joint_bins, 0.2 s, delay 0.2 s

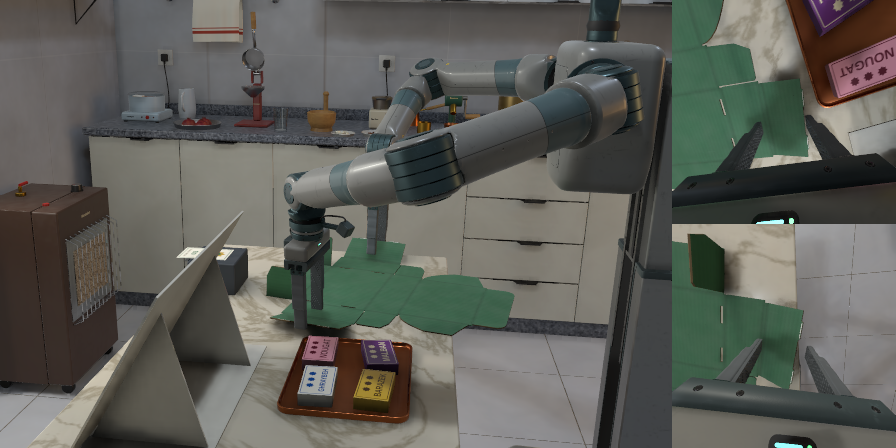R joints 88 40 -118 113 -104 59 -94, 526 -192 28, 1 7 -100, -17 -98 -7, 80. L joints 76 46 -97 95 -98 71 -140, 607 281 29, -2 -7 -100, 17 98 -7, 80. Torso joints 775. Base. Camera 341 1572 595, 16 -95 -28, -99 -17 2

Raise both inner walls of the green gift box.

128 128 127 128 128 127 128 160 128 128 128 128 128 128 128 158 128 128 128 128
